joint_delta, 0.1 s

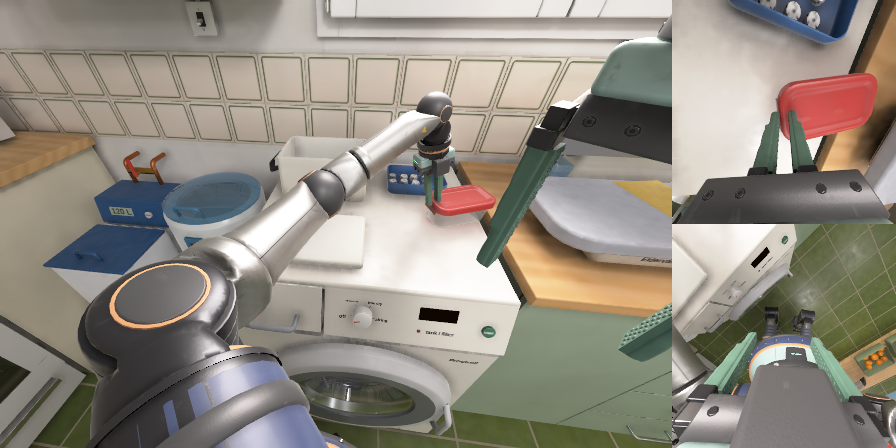R joints 142 2 -90 81 141 -98 83, 279 55 294, 0 0 -100, 0 -100 0, 80. L joints 77 33 -43 53 -122 98 74, 624 336 75, 24 -10 -96, 88 -40 26, 12. Torso joints 270. Camera 93 67 440, 47 60 -64, 79 -62 0

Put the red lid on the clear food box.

L500500500499501500499514
